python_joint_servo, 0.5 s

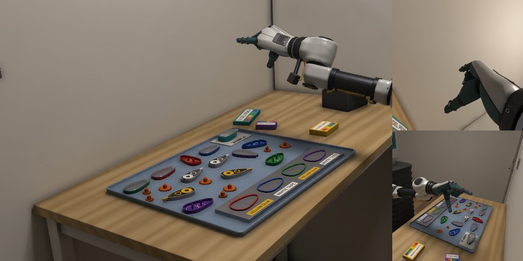R joints 23 6 78 -56 -8 23, 677 -303 264, 77 -49 -40, 61 40 69, 72, tips 15 -12 123, 16 105 124, 6 44 74, -10 40 67, -21 39 59. Torso joints 387. Base. Camera -22 1088 546, 53 -79 -31, -84 -53 -8
arm.servo_j([0.401, 0.113, 1.353, -0.976, -0.146, 0.410])
arm.gripper.move(0.072)
arm.move_thumb(0.015, -0.012, 0.123)
arm.move_index(0.016, 0.105, 0.124)
arm.move_middle(0.006, 0.044, 0.074)
arm.move_ring(-0.010, 0.040, 0.067)
arm.move_little(-0.021, 0.039, 0.059)
torso.move(0.387)
base.move(0.000, 0.000, 0.000)

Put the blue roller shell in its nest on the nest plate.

arm.servo_j([0.508, -0.019, 1.224, -0.815, -0.598, 0.641])
arm.gripper.move(0.071)
arm.move_index(0.016, 0.106, 0.124)
arm.move_middle(0.006, 0.044, 0.075)
arm.move_ring(-0.010, 0.040, 0.066)
arm.move_little(-0.022, 0.039, 0.060)
